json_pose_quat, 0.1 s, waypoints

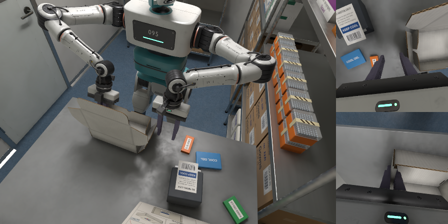R 473 -114 19, 38 1 -92, -2 100 0, 9. L 471 208 106, 14 1 -99, 3 -100 0, 52. Base. Camera 906 330 786, -62 -18 -77, -36 93 7
{"right": {"position": [0.473, -0.114, 0.019], "rotation": [0.195, -0.011, 0.981, 0.001], "gripper": 0.009}, "left": {"position": [0.471, 0.208, 0.106], "rotation": [0.002, -0.998, -0.014, -0.068], "gripper": 0.052}, "base": [0.000, 0.000, 0.000]}

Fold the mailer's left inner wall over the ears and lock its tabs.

{"right": {"position": [0.473, -0.113, 0.017], "rotation": [0.192, -0.012, 0.981, 0.002], "gripper": 0.000}, "left": {"position": [0.473, 0.160, 0.118], "rotation": [0.000, -0.998, -0.007, -0.063]}, "base": [0.000, 0.000, 0.001]}
